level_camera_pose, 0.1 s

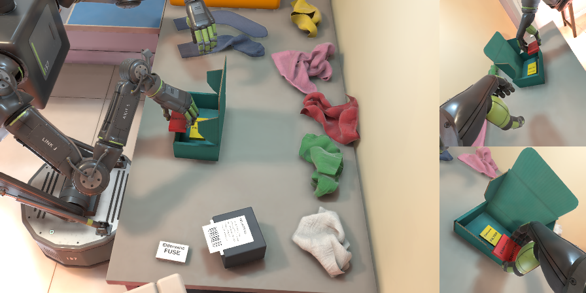R -114 981 860, 0 100 -1, 100 0 -1, 47, tips 15 13 125, 21 76 126, 4 74 126, -12 74 122, -28 72 109. L -65 941 1139, 7 99 -15, -37 17 91, 60, tips 15 -9 125, 21 -85 125, 4 -85 126, -13 -84 122, -27 -87 110. Base. Camera 1853, 0 79 61, 100 0 0
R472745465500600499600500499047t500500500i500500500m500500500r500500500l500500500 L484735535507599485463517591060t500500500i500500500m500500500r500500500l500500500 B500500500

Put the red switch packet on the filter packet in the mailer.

R479748474500600499600500497032t499513499i500496500m500494498r500498500 L484735535507599485463517591061m500501499
